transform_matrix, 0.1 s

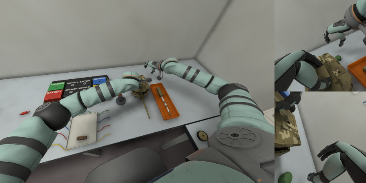R 625 -340 889, 43 -7 -90, 81 47 35, 46, tips 13 10 105, 17 69 106, 4 68 106. L 517 -224 893, 3 -46 -89, -99 9 -8, 32, tips 13 -17 104, 17 -62 105, 3 -62 105. Base. Head -22 43. Camera 157 -34 1322, 55 -27 -79, -37 -93 6
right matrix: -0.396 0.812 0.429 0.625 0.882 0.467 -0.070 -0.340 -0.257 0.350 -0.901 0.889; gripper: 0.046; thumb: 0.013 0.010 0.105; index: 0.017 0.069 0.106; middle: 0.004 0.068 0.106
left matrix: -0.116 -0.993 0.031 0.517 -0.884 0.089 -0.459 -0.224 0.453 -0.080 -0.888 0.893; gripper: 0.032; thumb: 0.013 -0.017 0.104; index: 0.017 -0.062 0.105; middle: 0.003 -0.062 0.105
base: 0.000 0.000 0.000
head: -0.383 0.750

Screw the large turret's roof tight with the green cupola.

right thumb: 0.013 0.010 0.104
left matrix: -0.127 -0.991 0.033 0.518 -0.882 0.097 -0.461 -0.224 0.454 -0.087 -0.887 0.892; gripper: 0.018; thumb: 0.014 -0.040 0.097; index: 0.017 -0.047 0.102; middle: 0.004 -0.054 0.103
